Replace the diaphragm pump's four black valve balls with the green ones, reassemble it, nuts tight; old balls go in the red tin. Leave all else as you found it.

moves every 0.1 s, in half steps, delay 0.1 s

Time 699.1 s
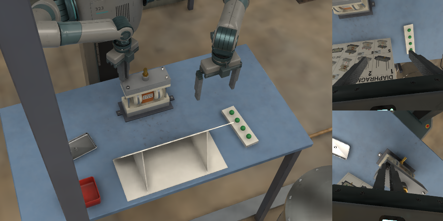C554 R470838538500600500555501583012e392755510 L555811501500600500592500540128e571758584

R500498502502358500500e502554470
R500498502502358498500
R500498502502358498500
R500498502502356498500e507552479
R500498502500356500500
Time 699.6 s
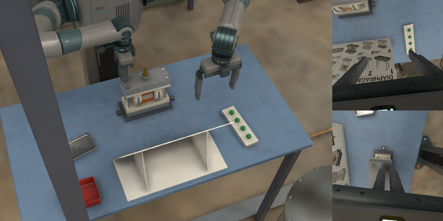C554 R470838538500600500459500591012e393765505 L555811501500600500592500539128e571758584

R500498502500356500500
R500498502500358500500
R500498502502358500500e510550483
R500498502502358500500
R500498502502356500500
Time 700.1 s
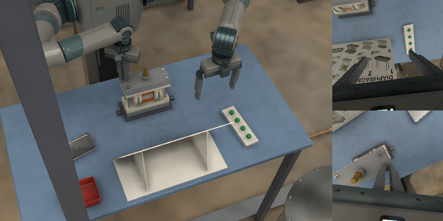C554 R470838538500600500401500514012e394775501 L555811501500600500592500540128e571758584

R500498502500356500500e512548486
R500498502500356500500
R500498502500356500500e512542490
R500498502500356500500
R500498502502360500500
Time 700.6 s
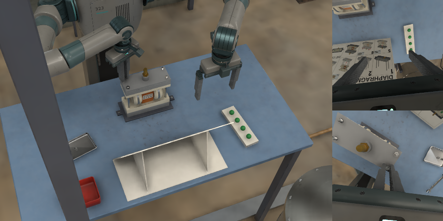C554 R470838538500600500435500424012e397784498 L555811501500600500592500539128e571758584

R500498502502394500500
R500498502500438500500
hold
hold
hold
